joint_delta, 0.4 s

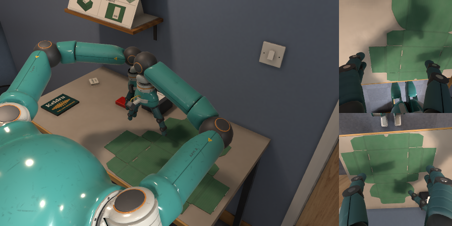R joints 111 28 -53 94 90 -111 -1, 437 45 227, 0 0 -100, 0 100 0, 126, tips 0 -75 146, 12 74 147, -12 74 147. L joints 114 66 -84 92 -73 78 -40, 549 175 159, 0 -14 -99, 0 -99 14, 126, tips 0 75 145, 12 -74 147, -12 -74 147. Torso joints 405. Base. Camera -147 -479 871, 64 47 -61, 60 -80 2

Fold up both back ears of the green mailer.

R516589415523541596451479t500513500i500486500m500486500 L485489495485491485491478t500486500i500515500m500515500
